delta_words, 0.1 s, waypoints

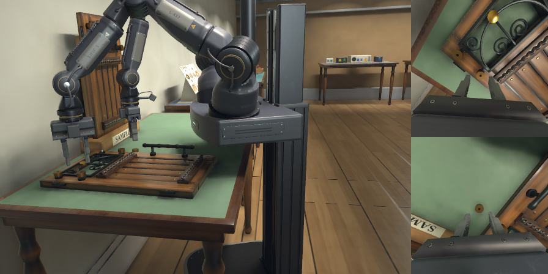R -292 318 1225, 0 100 0, 40 0 -92, 42. L -387 302 909, 0 100 0, 91 0 41, 42. Base. Camera 385, -1 26 97, 100 4 0

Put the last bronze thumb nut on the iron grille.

R right 0 L right 4 up 1 near 1 ccw 21 B500500500
